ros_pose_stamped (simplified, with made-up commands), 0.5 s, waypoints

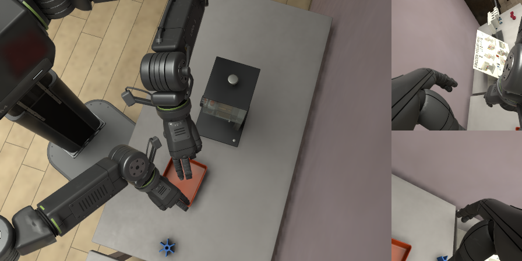R 544 43 319, 0 0 -100, 100 0 0, 81, tips 13 -11 103, 20 89 104, 5 90 105, -9 33 56, -18 32 50. L 524 113 518, 7 -7 -100, -81 57 -10, 81, tips 13 11 103, 20 -89 104, 5 -89 105, -9 -34 55, -18 -32 50. Base. Camera 639 26 1251, -16 20 -97, 78 63 0
right_pose: {position: {x: 0.5440, y: 0.0435, z: 0.3191}, orientation: {x: -0.707, y: -0.707, z: 0.002, w: 0.000}}
right_gripper: {position: 0.0806}
right_thumb: {thumb_x: 0.0126, thumb_y: -0.0106, thumb_z: 0.1032}
right_index: {index_x: 0.0198, index_y: 0.0889, index_z: 0.1043}
right_middle: {middle_x: 0.0052, middle_y: 0.0896, middle_z: 0.1053}
right_ring: {ring_x: -0.0086, ring_y: 0.0332, ring_z: 0.0560}
right_little: {little_x: -0.0182, little_y: 0.0324, little_z: 0.0504}
left_pose: {position: {x: 0.5238, y: 0.1126, z: 0.5177}, orientation: {x: -0.460, y: 0.887, z: -0.047, w: 0.016}}
left_gripper: {position: 0.0806}
left_thumb: {thumb_x: 0.0126, thumb_y: 0.0106, thumb_z: 0.1032}
left_index: {index_x: 0.0198, index_y: -0.0889, index_z: 0.1043}
left_middle: {middle_x: 0.0053, middle_y: -0.0895, middle_z: 0.1053}
left_ring: {ring_x: -0.0085, ring_y: -0.0341, ring_z: 0.0554}
left_little: {little_x: -0.0182, little_y: -0.0325, little_z: 0.0504}
base: {forward: 0.0000, left: 0.0000, turn_left: 0.000}

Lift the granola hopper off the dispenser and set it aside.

right_pose: {position: {x: 0.5429, y: 0.0435, z: 0.3193}, orientation: {x: -0.707, y: -0.707, z: 0.001, w: 0.000}}
right_thumb: {thumb_x: 0.0125, thumb_y: -0.0103, thumb_z: 0.1033}
right_index: {index_x: 0.0199, index_y: 0.0890, index_z: 0.1043}
right_middle: {middle_x: 0.0053, middle_y: 0.0896, middle_z: 0.1053}
right_ring: {ring_x: -0.0086, ring_y: 0.0333, ring_z: 0.0564}
right_little: {little_x: -0.0180, little_y: 0.0324, little_z: 0.0504}
left_pose: {position: {x: 0.5732, y: 0.1308, z: 0.5140}, orientation: {x: -0.535, y: 0.845, z: 0.001, w: -0.004}}
left_thumb: {thumb_x: 0.0126, thumb_y: 0.0103, thumb_z: 0.1033}
left_middle: {middle_x: 0.0049, middle_y: -0.0895, middle_z: 0.1053}
left_ring: {ring_x: -0.0086, ring_y: -0.0336, ring_z: 0.0561}
left_little: {little_x: -0.0180, little_y: -0.0324, little_z: 0.0503}
